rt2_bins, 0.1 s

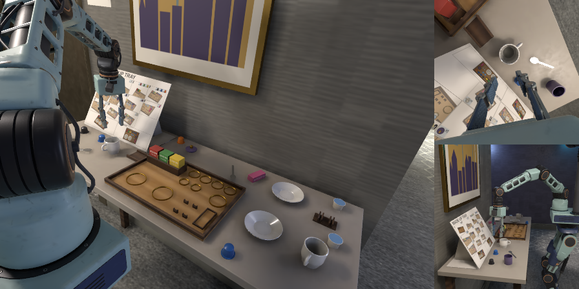R 488 466 114, 2 6 -100, -93 36 1, 51. Base. Camera -70 -339 521, 77 43 -46, 53 -84 10

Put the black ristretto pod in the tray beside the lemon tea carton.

0 127 146 128 135 125 122 161 128 128 128
